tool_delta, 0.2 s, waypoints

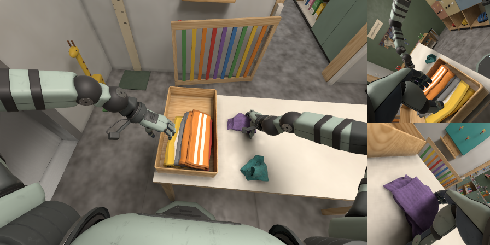R 308 675 399, -1 100 2, 8 -2 100, 81, tips 13 -21 97, 18 99 98, 3 100 99, -10 101 96. L -78 509 261, 7 100 1, -99 7 11, 46, tips 13 -10 105, 17 -69 105, 3 -69 105, -10 -69 102. Base. Head 5 58. Camera 685, 0 85 53, 100 0 0

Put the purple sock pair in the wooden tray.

R500500498t500502501i500497502m500496503r500494504 L500500500500500500501t500500500i500500500m500500500r500500500 B500500500
